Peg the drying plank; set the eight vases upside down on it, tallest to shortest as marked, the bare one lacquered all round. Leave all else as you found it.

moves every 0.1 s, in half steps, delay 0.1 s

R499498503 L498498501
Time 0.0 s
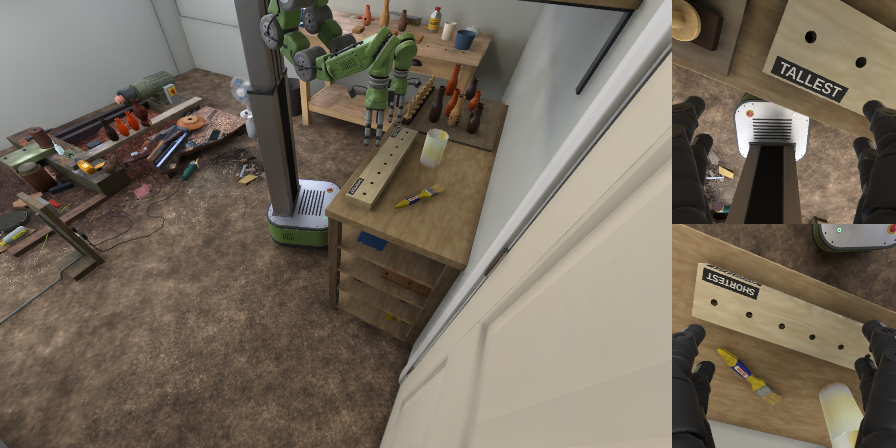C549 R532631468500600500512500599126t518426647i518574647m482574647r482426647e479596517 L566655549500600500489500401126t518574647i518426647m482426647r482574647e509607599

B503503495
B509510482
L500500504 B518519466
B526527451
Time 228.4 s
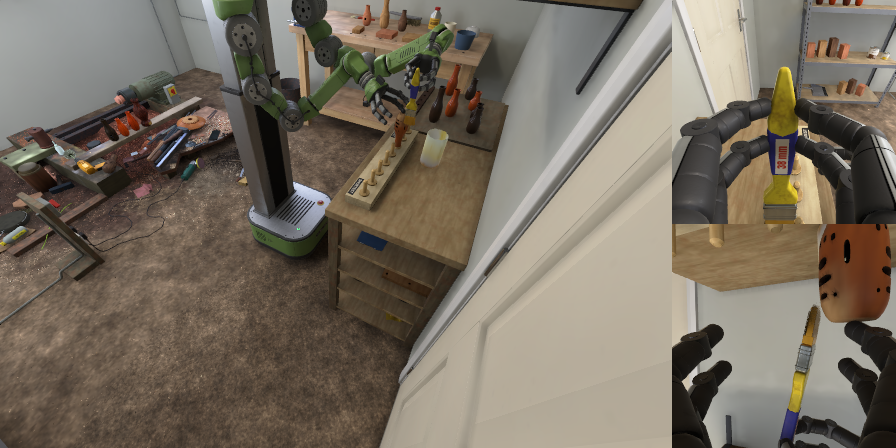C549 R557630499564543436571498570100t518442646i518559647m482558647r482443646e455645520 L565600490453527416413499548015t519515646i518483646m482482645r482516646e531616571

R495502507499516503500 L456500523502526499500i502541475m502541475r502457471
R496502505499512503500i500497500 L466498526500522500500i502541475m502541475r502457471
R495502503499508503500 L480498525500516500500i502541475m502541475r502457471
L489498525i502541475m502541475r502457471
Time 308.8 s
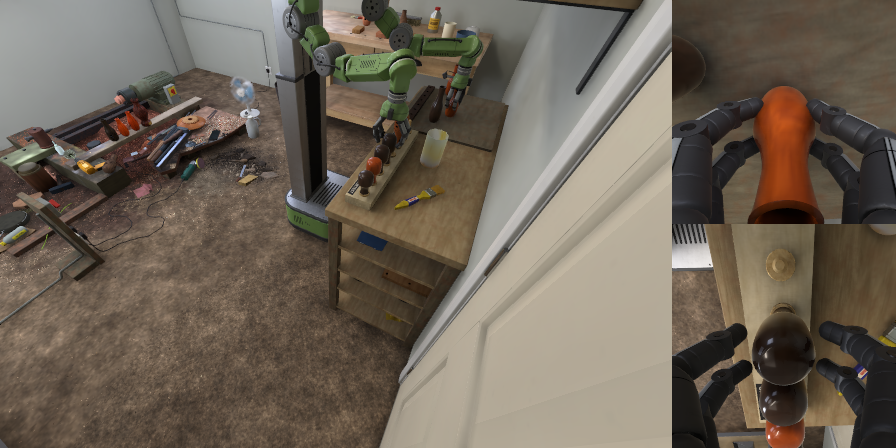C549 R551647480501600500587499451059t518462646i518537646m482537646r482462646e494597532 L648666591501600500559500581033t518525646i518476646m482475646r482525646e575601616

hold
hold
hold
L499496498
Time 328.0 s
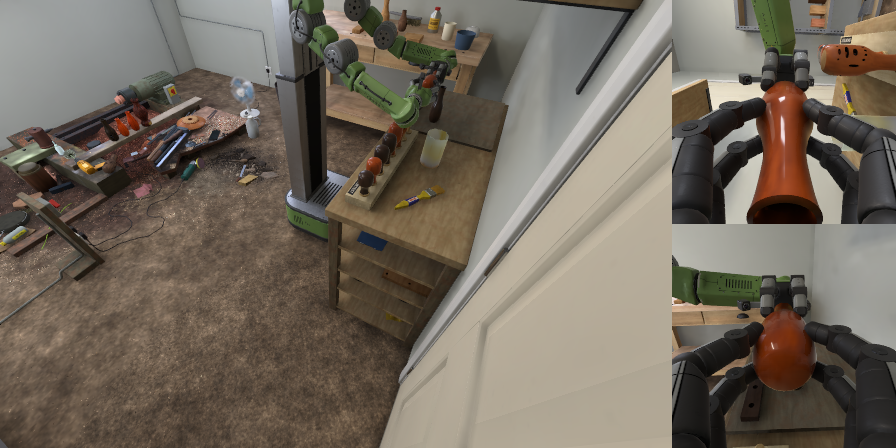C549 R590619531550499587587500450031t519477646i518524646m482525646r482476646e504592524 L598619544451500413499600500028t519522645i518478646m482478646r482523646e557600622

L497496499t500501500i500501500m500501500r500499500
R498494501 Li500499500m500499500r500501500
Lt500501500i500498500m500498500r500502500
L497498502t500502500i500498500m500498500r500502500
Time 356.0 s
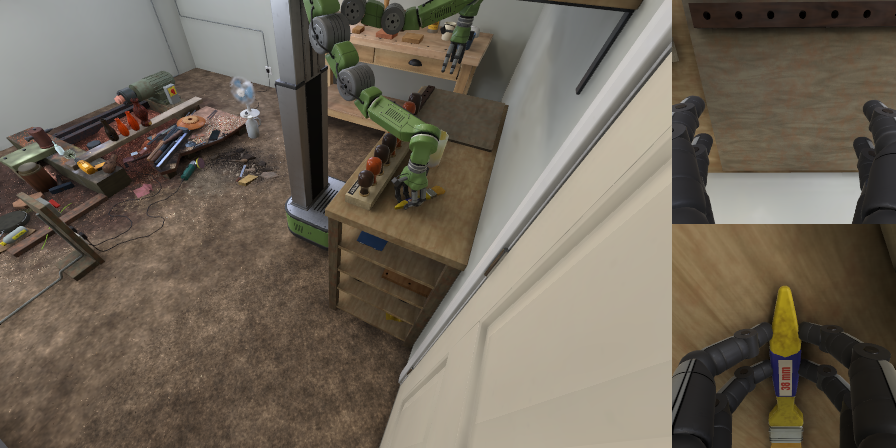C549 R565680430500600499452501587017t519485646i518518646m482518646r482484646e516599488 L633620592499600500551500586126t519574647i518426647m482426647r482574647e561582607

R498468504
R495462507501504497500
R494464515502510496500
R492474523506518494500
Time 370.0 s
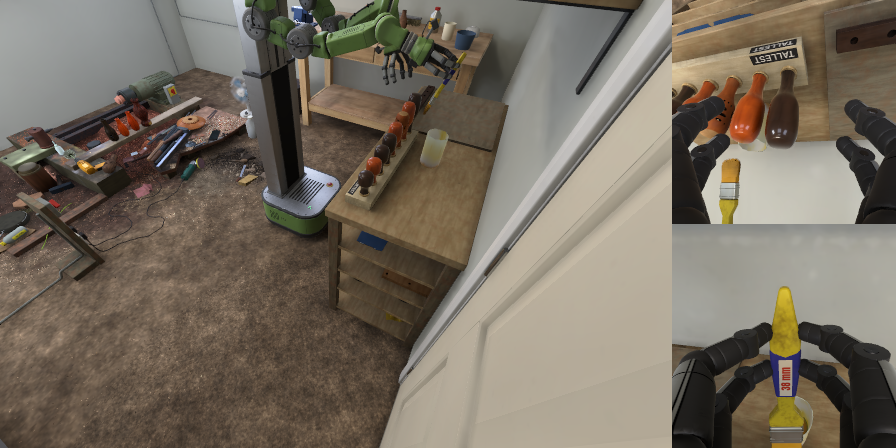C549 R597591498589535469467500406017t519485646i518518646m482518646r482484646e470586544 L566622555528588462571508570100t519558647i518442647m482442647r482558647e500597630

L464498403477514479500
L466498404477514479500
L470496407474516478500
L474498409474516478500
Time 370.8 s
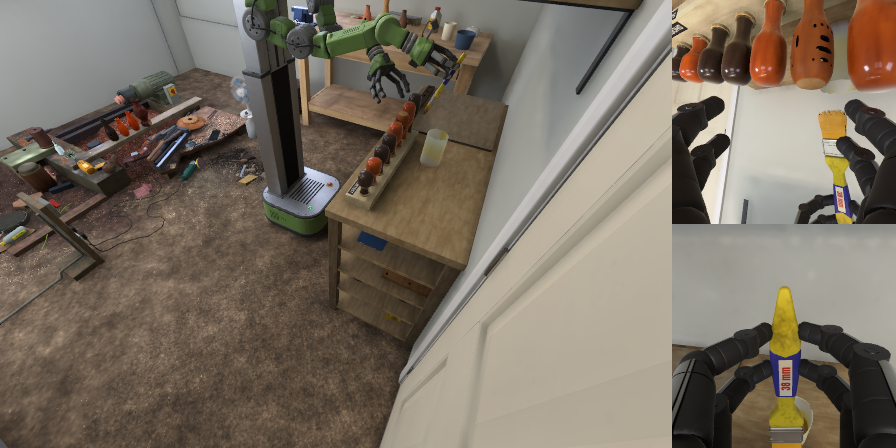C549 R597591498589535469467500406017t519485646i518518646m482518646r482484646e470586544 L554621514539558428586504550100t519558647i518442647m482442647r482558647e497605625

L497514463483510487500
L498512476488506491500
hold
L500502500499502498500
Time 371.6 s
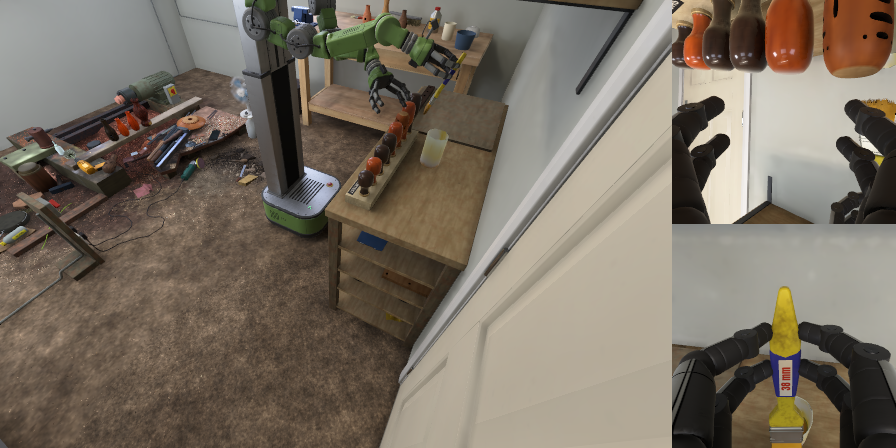C549 R597591498589535469467500406017t519485646i518518646m482518646r482484646e470586544 L553624504538544419590500543100t519558647i518442647m482442647r482558647e497608624

L498516501
L498514501
L498512501
L498510501
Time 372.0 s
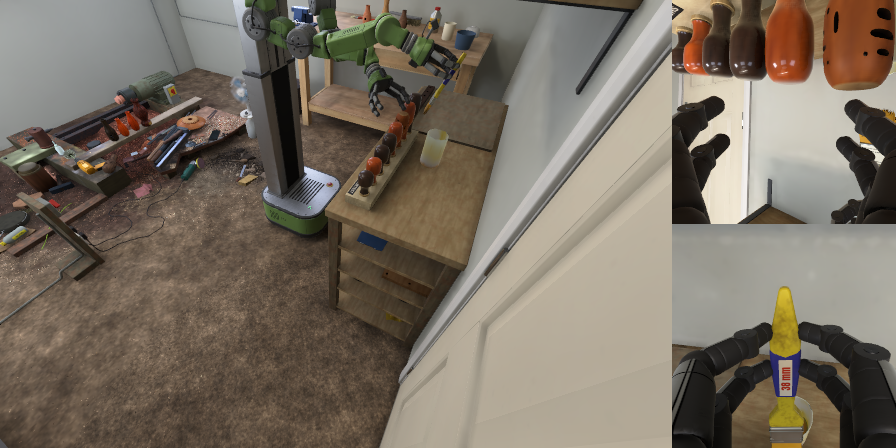C549 R597592498589535469467500406017t519485646i518518646m482518646r482484646e470586544 L553628503538544419590500543100t519558647i518442647m482442647r482558647e497608624

L498506501
hold
hold
hold
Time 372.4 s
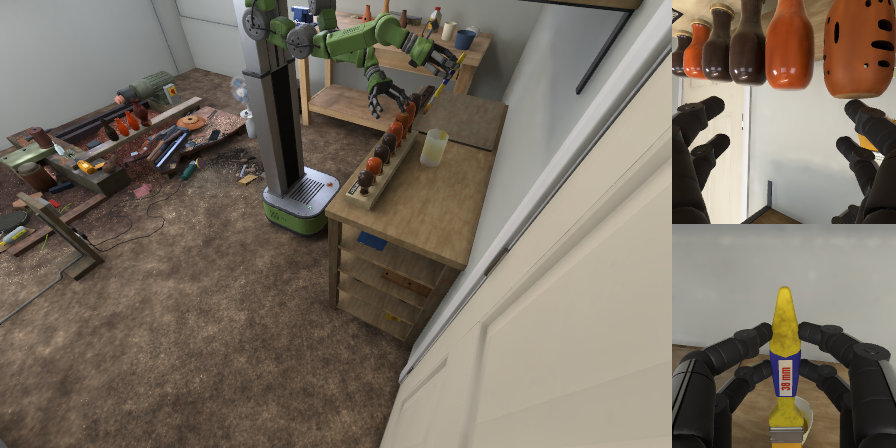C549 R597591498589535469467500406017t519485646i518518646m482518646r482484646e470586544 L553629503538544419590500543100t519558647i518442647m482442647r482558647e497608624

hold
L498498504
hold
hold
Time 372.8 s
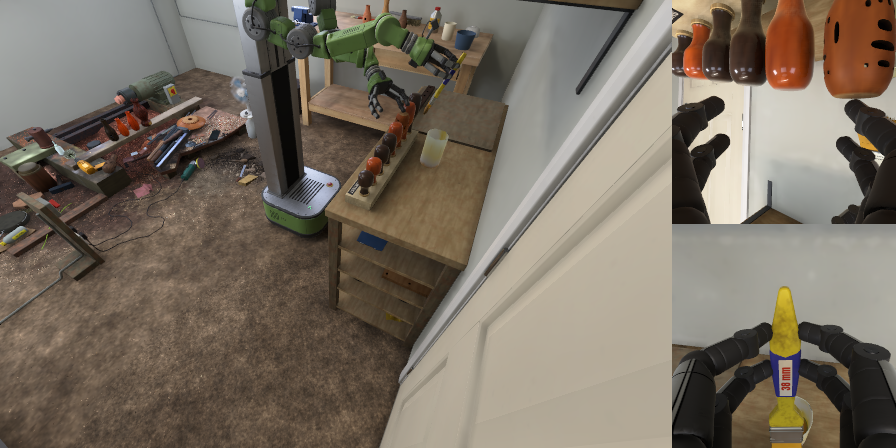C549 R597591498589535469467500406017t519485646i518518646m482518646r482484646e470586544 L553629503538544419590500543100t519558647i518442647m482442647r482558647e497609624

hold
hold
L498500501
L498502501
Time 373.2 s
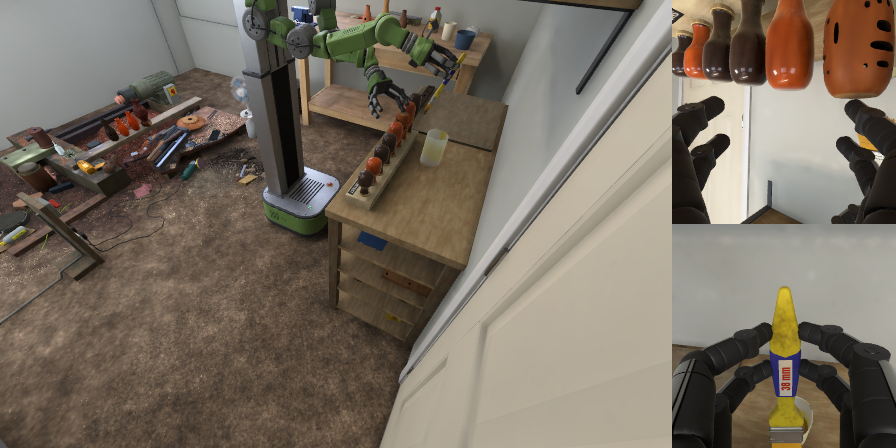C549 R597591498589535469467500406017t519485646i518518646m482518646r482484646e470586544 L553629504538544419590500543100t519558647i518442647m482442647r482558647e497609624

hold
L499498503
hold
hold
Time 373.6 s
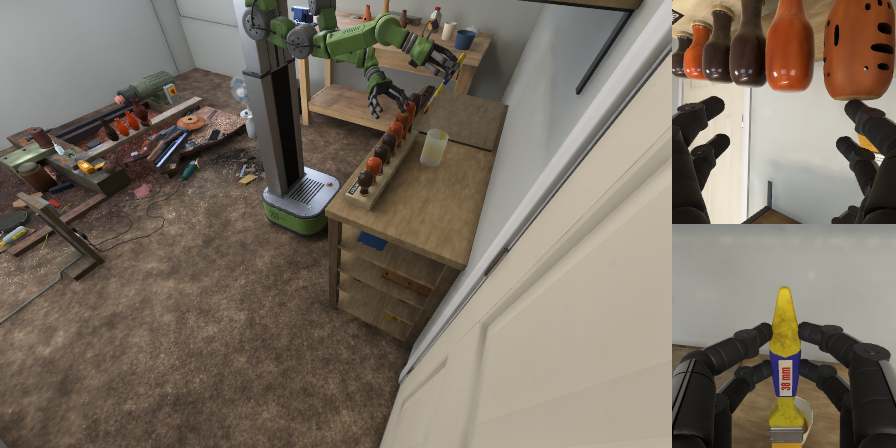C549 R597591498589535469467500406017t519485646i518518646m482518646r482484646e470586544 L553630503538544419590500543100t519558647i518442647m482442647r482558647e497609624

R487508505 L498500501
R476518507498500501500 L498502501
R470526508497502499500
R468528509497502499500 L497500502
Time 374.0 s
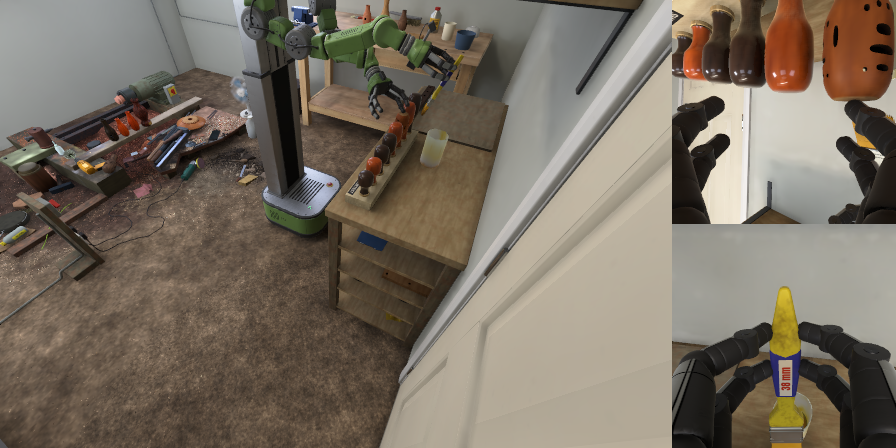C549 R594594499588535469467499406017t519485646i518518646m482518646r482484646e468587545 L553630503538544419590500543100t519558647i518442647m482442647r482558647e497609624

R466528510 L498502501
R467520507 L499502503t500499500
R471512510 L499502503
R475502512
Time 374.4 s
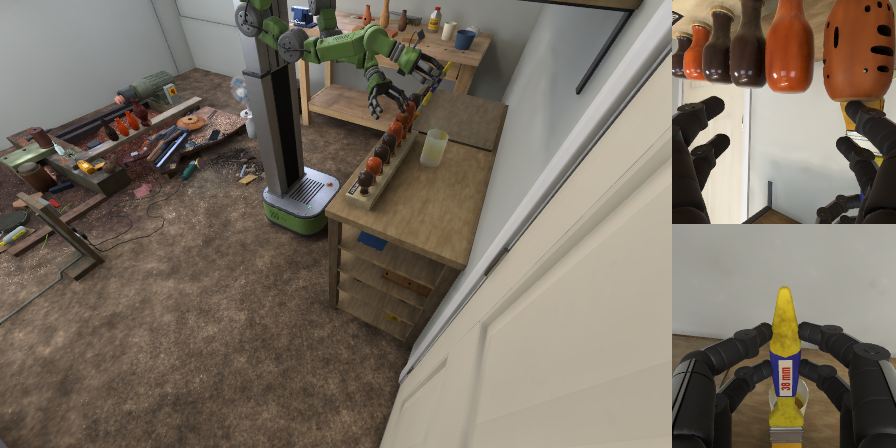C549 R587599500588534468466498406017t519485646i518518646m482518646r482484646e461590548 L553630503538544419590500543100t518559647i518442647m482442647r482558647e497609624

R483498514 L498504501
R491500517 L498504501498498501500
R499500519498500501500
R503500517 Lt501499500
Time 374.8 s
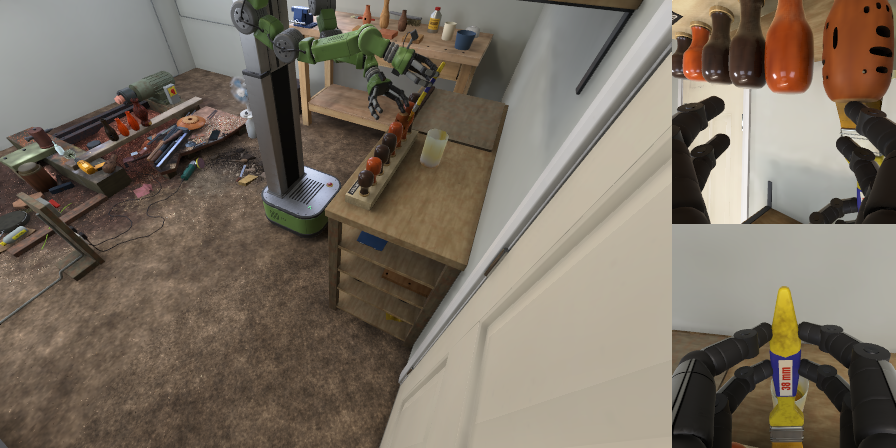C549 R584600503588534468466498406017t518485646i518518646m482518646r482484646e457591549 L553630503539543419590500543100t518559647i518442647m482442647r482558647e496609624

hold
R497498499
R494498490
R494498485 Lt502499500
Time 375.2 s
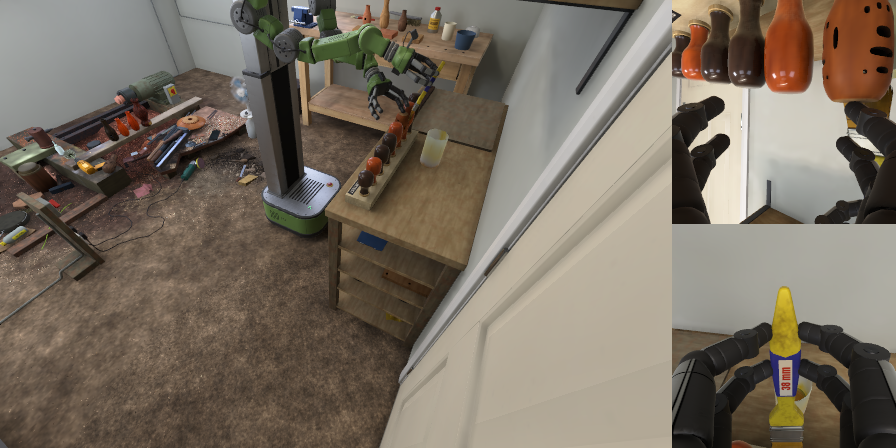C549 R584600505588534468466497406017t518485646i518518646m482518646r482484646e457591550 L553630503539543419590500543100t518558647i518442647m482442647r482558647e496609624

R493500488
R496500493 L499504503
R500498504
R503496514
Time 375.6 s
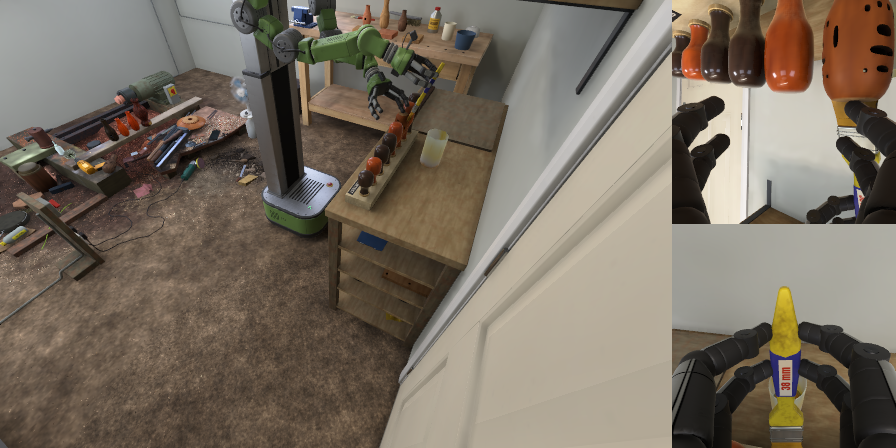C549 R583600502588534468466498406017t518485646i518518646m482518646r482484646e456591549 L553630503539543419590499543100t518558646i518442647m482442647r482558647e496609624

R502490515
R499484510
R498480505
R500478504
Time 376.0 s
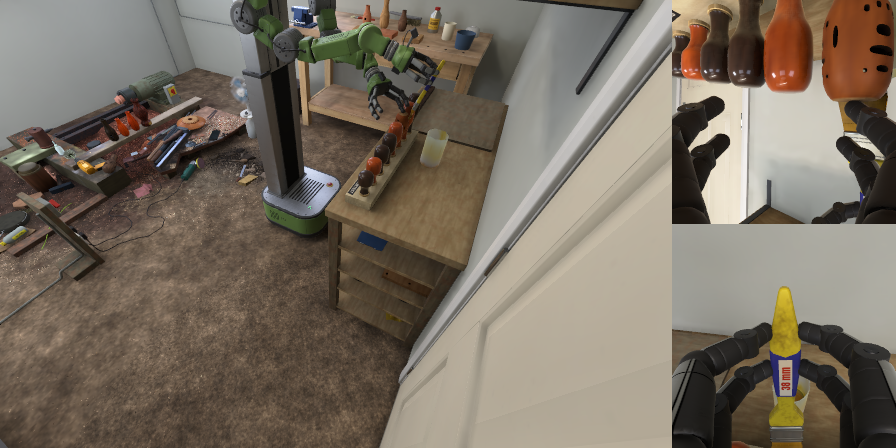C549 R584598504588534468466497406017t518485646i518518646m482518646r482484646e457591550 L553630503539543419590499543100t519558646i518442647m482442647r482558647e496609624

R504476500
R510476497 Lt501498500
R515476494
R517472493
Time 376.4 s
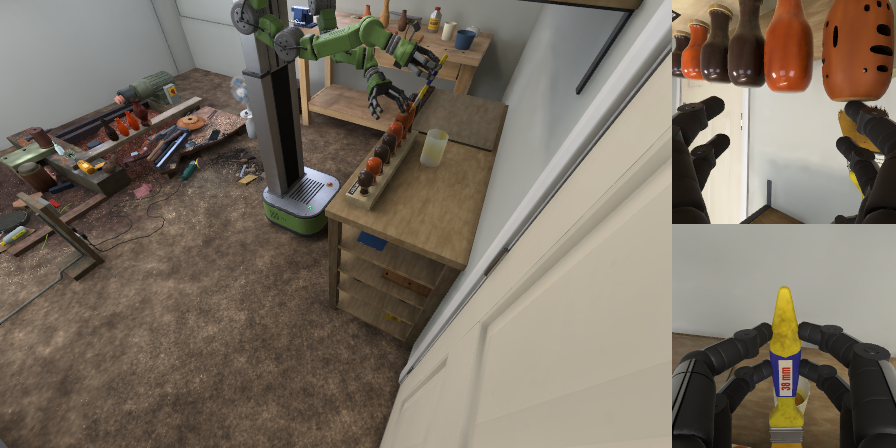C549 R585594504588534468466497406017t518485646i518518646m482518646r482484646e458589549 L553630503539543419590499543100t519558646i518442647m482442647r482558647e496609624

R518468495
R519462494
R519462494 Lt501499501
R516470496
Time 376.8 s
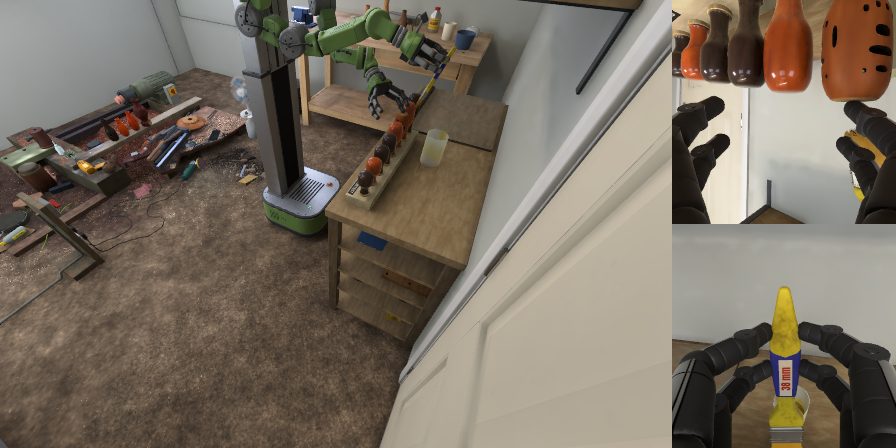C549 R589587502588534468466498406017t518485646i518518646m482518646r482484646e464586547 L553630503539543419590499543099t519558646i518442647m482442647r482558647e496609624

R506484499
R501494502 Lt501499500
hold
hold
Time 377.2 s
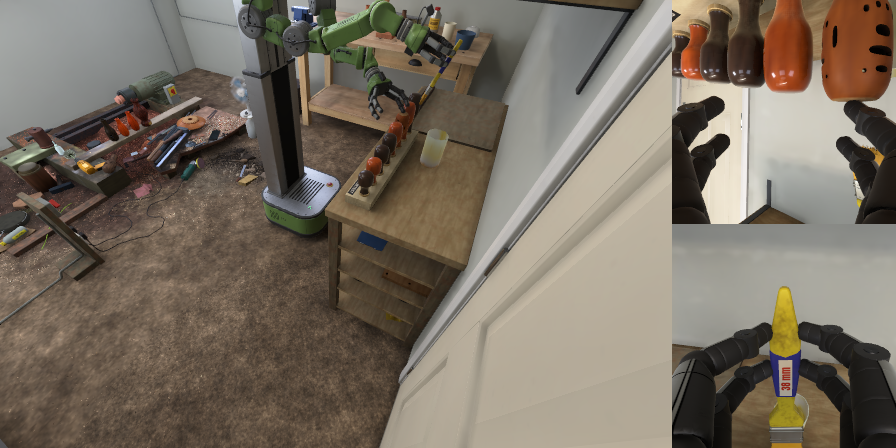C549 R592583501588534468466497406017t518485646i518518646m482518646r482484646e467584546 L553630503539543419590499543100t518558647i518442647m482442647r482558647e496609624

hold
hold
R499498503
R500498504
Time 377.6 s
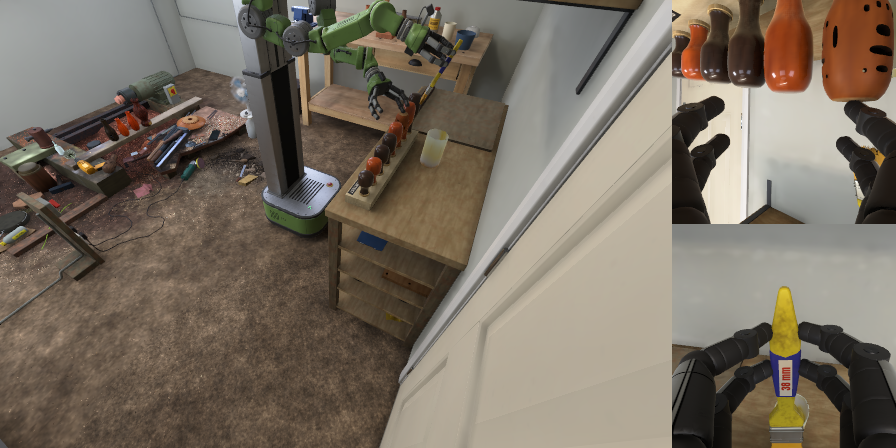C549 R592583501588534468466497406017t518485646i518518646m482518646r482484646e467584546 L553630503539543419590499543100t518558647i518442647m482442647r482558647e496609624

hold
hold
hold
L498488501
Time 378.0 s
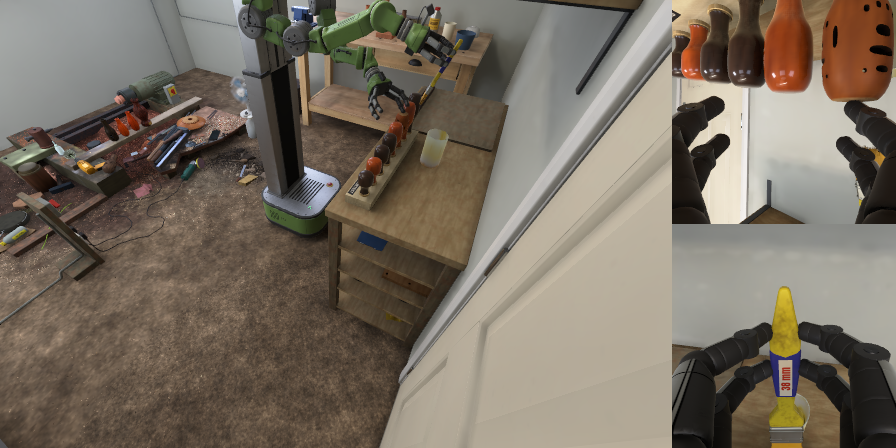C549 R592583502588534468466497406017t518485646i518518646m482518646r482484646e467584546 L553630503539543419590499543100t518558647i518442647m482442647r482558647e496609624

L498476504
L496464509
L495462519t499501500
L489460534
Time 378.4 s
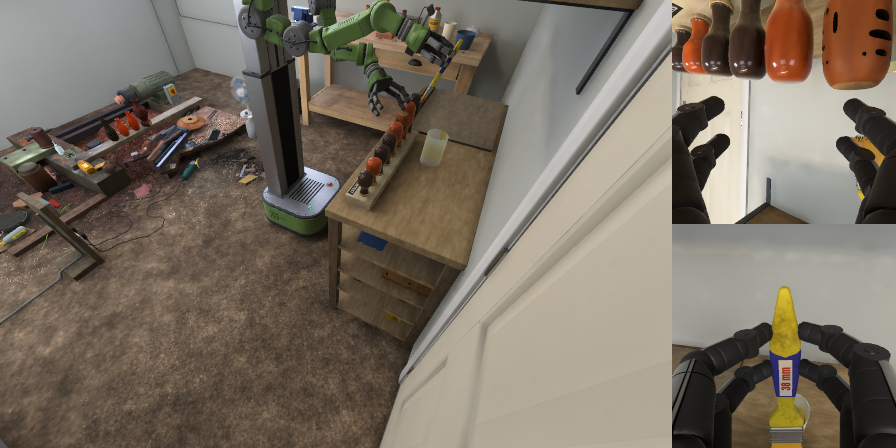C549 R592583502588534468466498406017t518485646i518518646m482518646r482484646e467584546 L553626504539543419590500543099t519557647i518442647m482442647r482558647e496608625

L486462545t499503500i500497500m500497500r500503500
L487464551502502499500t500509500i500491500m500491500r500509500
L493468548506504499500t500512500i500486500m500486500r500514500
L504476539512508500500t500511501i500487500m500487500r500513500
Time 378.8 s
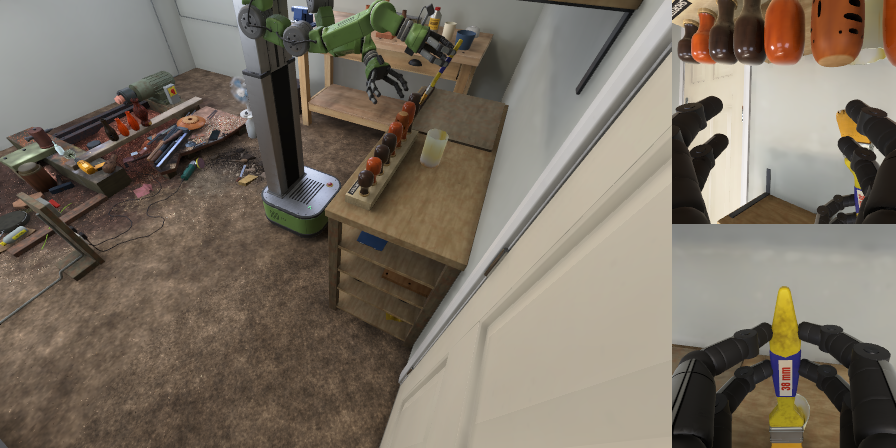C549 R592583502588534468466497406017t518485646i518518646m482518646r482484646e467584546 L551618513539544419590500543106t518561647i518439647m482439647r482561647e493608631

L515482531519512501500t500507500
L530488529524514502500t500504500i500498500
L541492532529518502500t500502499
L548492532531520501500
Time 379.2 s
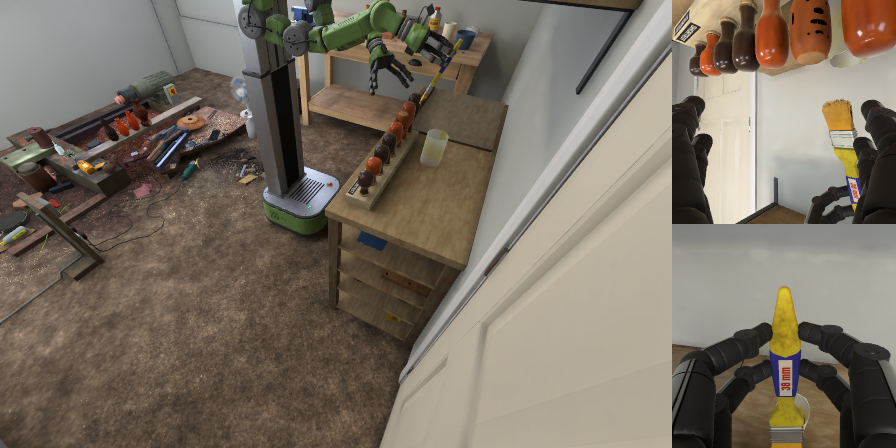C549 R592583502588534468466497406017t518485646i518518646m482518646r482484646e467584546 L554614521532554422594496535126t518573647i518426647m482426647r482574647e495605631

R497498502 L553494532531518501500
L557494532531518501500
L557496532533518502500
L555496533533518502500
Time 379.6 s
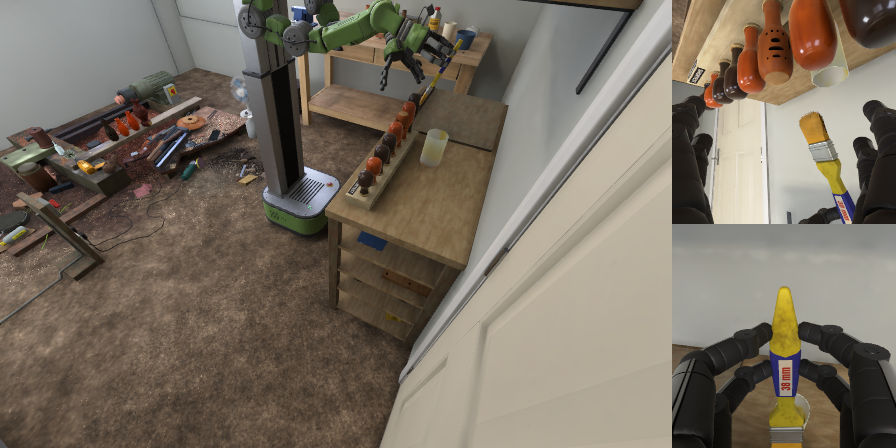C549 R592583502588534468466497406017t518485646i518518646m482518646r482484646e467585546 L566614528520571433598490519126t518574646i518426647m482426647r482574647e505599623

L554496531531518501500
L554496531531518501500
L554494531532518500500
L553494532532518500500
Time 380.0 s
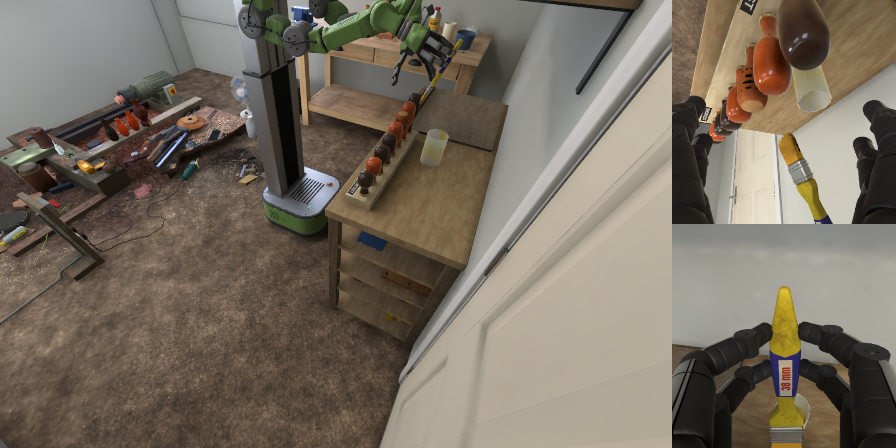C549 R592583502588534468466497406017t518485646i518518646m482518646r482484646e467585546 L578614535511585449599489503126t518574646i518426647m482426647r482574647e518590615

L550494531531518501500
L550494531531518501500
L548496532531518501500
L548494532531518501500
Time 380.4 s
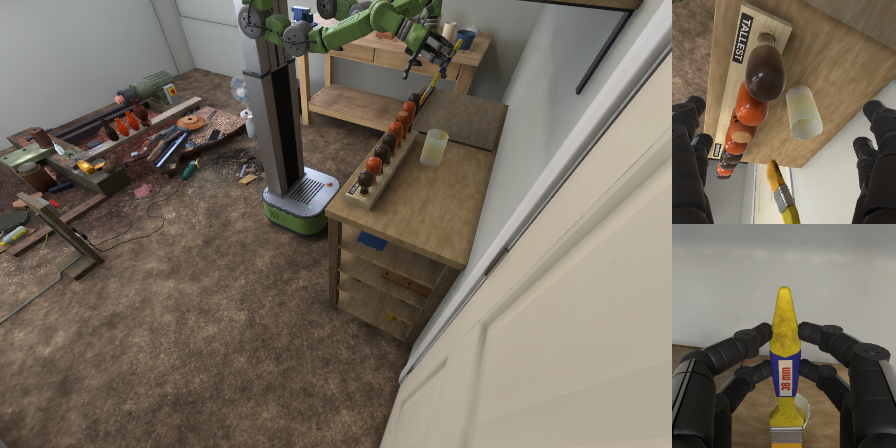C549 R592583502588534468466497406017t518485646i518518646m482518646r482484646e466585546 L590613542504595469599492486126t518574646i518426647m482426647r482574647e530579607

L547494531530518499500
L543494526527516499500
L534494524523514501500
L524494518518510499500
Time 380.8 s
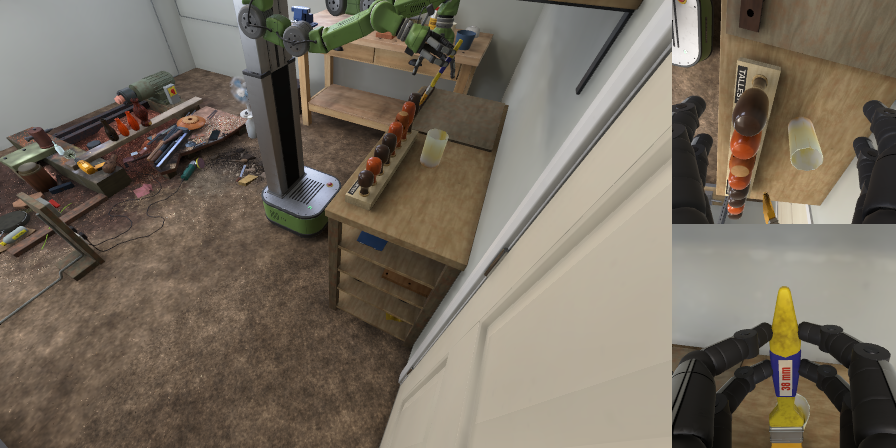C549 R592583502588534468466497406017t518485646i518518646m482518646r482484646e466585546 L600613549500600491596498471126t518574646i518426647m482426647r482574647e541568601

L515496514512506498500
L507498508506504499500
hold
hold
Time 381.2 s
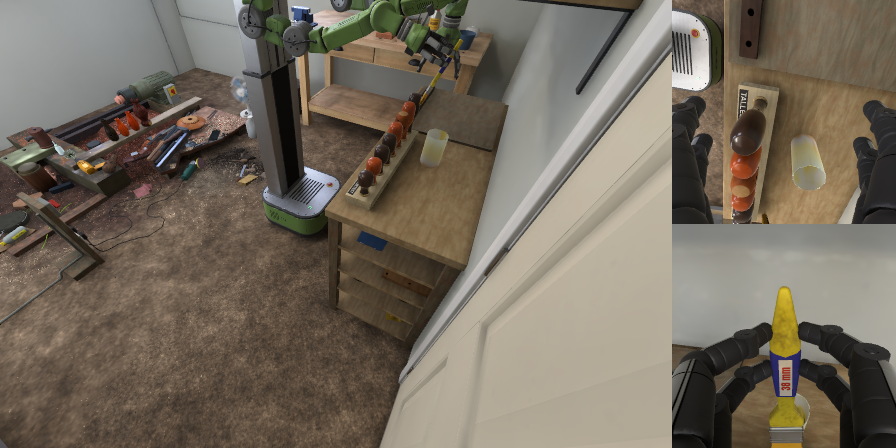C549 R592583502588534468466497406017t518485646i518518646m482518646r482484646e466585546 L605612552499600501594501465126t518574646i518426647m482426647r482574647e545563598

hold
L497498502
L495498503
L485498511
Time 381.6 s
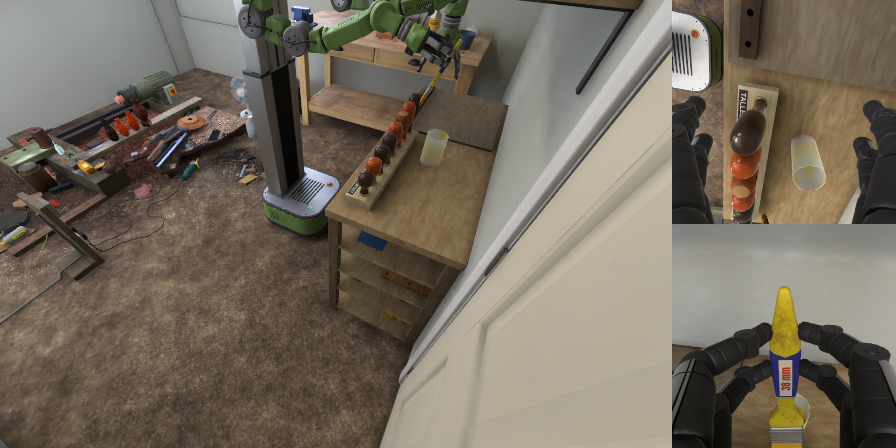C549 R592583502588534468466497406017t518485646i518518646m482518646r482484646e466585546 L605612552499600501594501465126t518574646i518426647m482426647r482574647e544563598

L474498519
L458498531
L445498540
Rt500528484i500459475m500457472 L435498551
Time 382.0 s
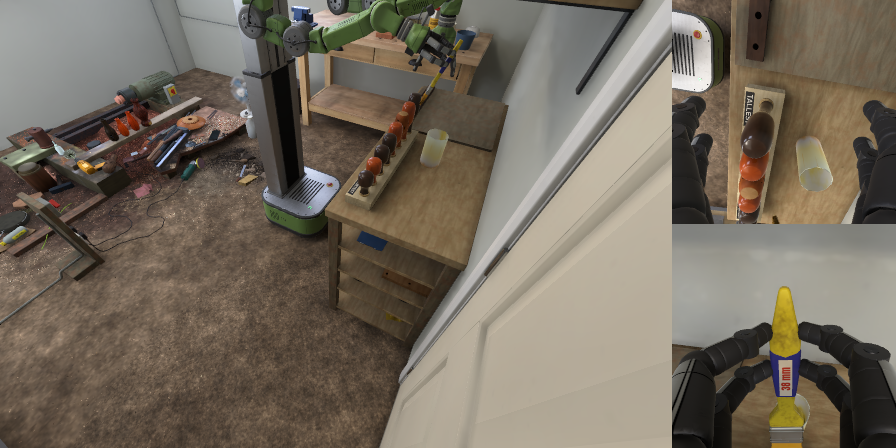C549 R592583502588534468466497406017t518485646i518518646m482518646r482484646e466585546 L600612556500600501594500465126t518574646i518426647m482426647r482574647e540567602

L429500556
L431500553
L441500545
L456500532
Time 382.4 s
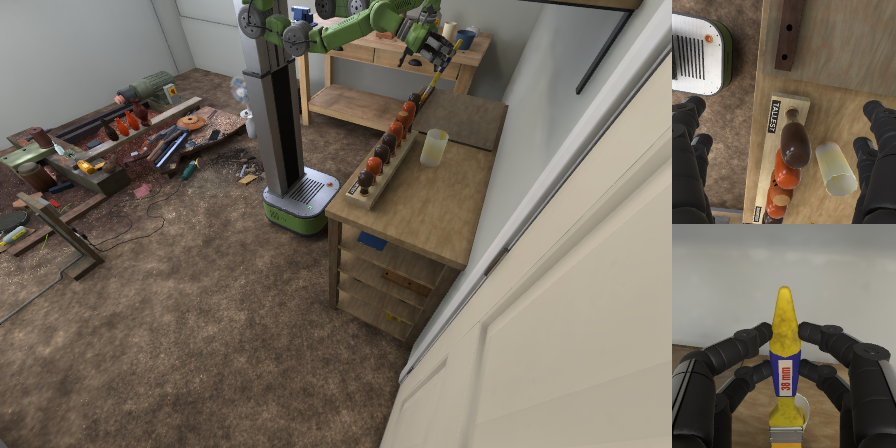C549 R592583502588534468467497406017t519485646i518518646m482518646r482484646e466585546 L585612567500600500594500465126t518574646i518426647m482426647r482574647e527572612

Re503502498 L471500521e476488518
L485500511
hold
hold
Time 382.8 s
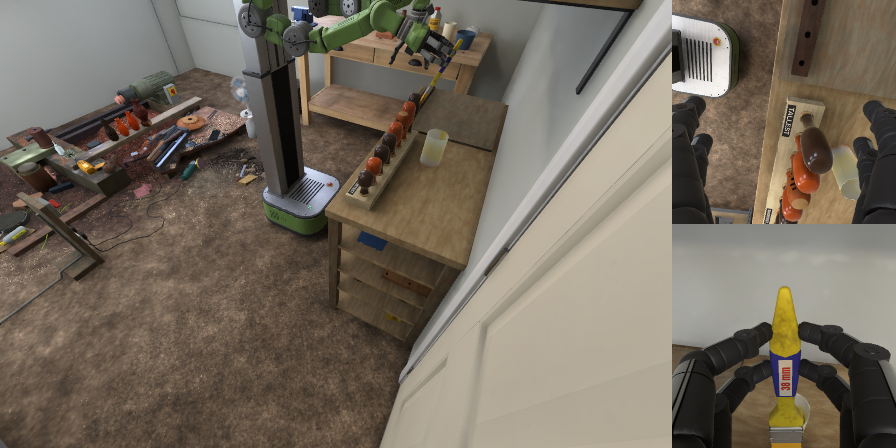C549 R592583502588534468466497406017t519485646i518518646m482518646r482484646e467585546 L579612572500600500594500465126t518574646i518426647m482426647r482574647e520571617

hold
hold
B505499500
B514498500
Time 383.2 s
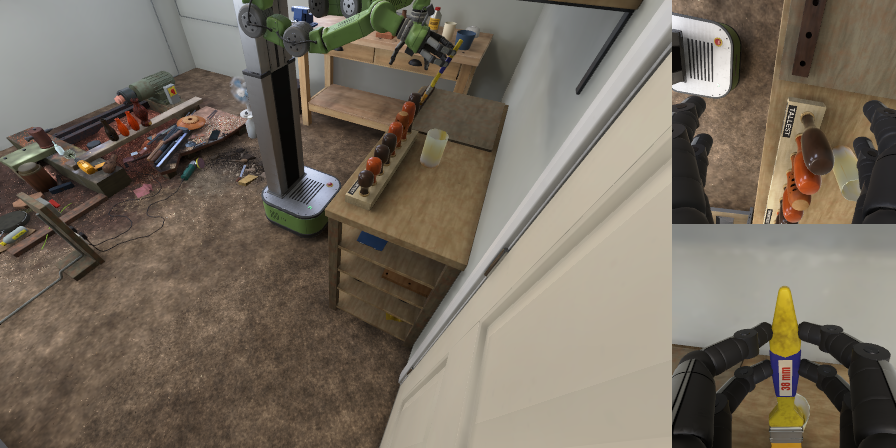C549 R592583502588534468466497406017t519485646i518518646m482518646r482484646e467585546 L579612572499600501594501465126t518574646i518426647m482426647r482574647e520571617

B525497500
B534497500
B541496500
B546495501
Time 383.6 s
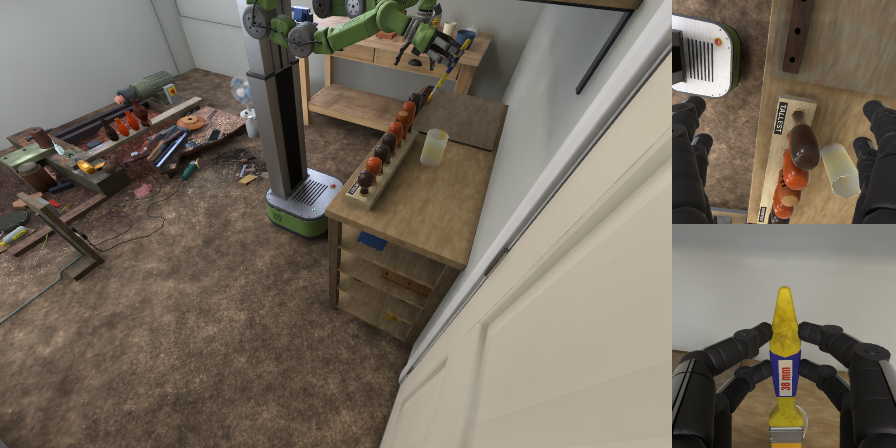C549 R598582497588534468466497406017t519485646i518518646m482518646r482484646e475585540 L586611567500600500594500465126t518574646i518426647m482426647r482574647e529571611

B548494501
B548494500
B546495500
B541496500
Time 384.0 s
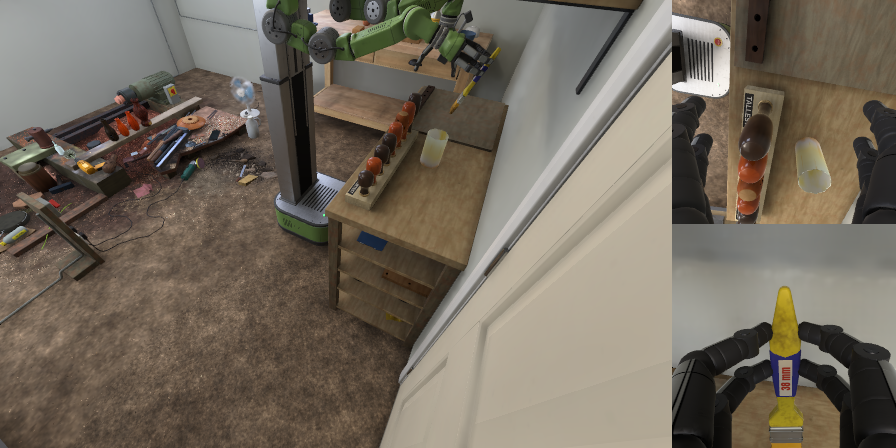C549 R618584484588535468467497406017t519485646i518518646m482518646r482484646e492585528 L604612554499600501594501466126t518574646i518426647m482426647r482574647e545571599

B535496500
B528496500
B519498501
B508499501
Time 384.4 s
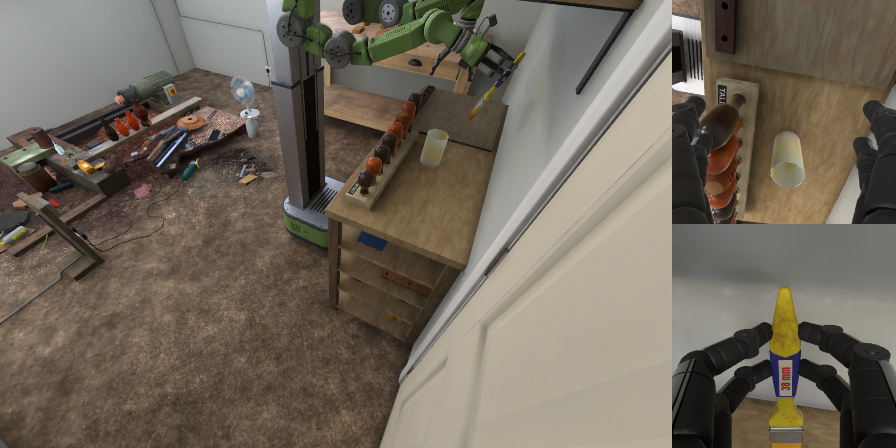C549 R630584474588534468467497406017t519485646i518518646m482518646r482484646e504585519 L617612544499600501594501466126t518574646i518426647m482426647r482574647e558571590

hold
hold
hold
hold
